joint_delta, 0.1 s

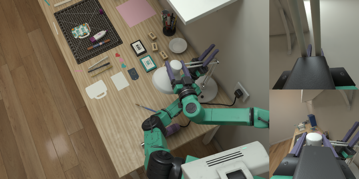R joints 110 -5 -109 100 16 -64 131, 487 260 432, 84 53 -15, 46 -82 -34, 56. L joints 41 23 -52 65 35 68 17, 608 122 413, 37 -38 85, -71 -71 -1, 17. Torso joints 781. Camera -66 151 1423, 36 21 -91, 31 -95 -10

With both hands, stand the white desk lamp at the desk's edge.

R504502505501505501495492 L497503504511501493498483
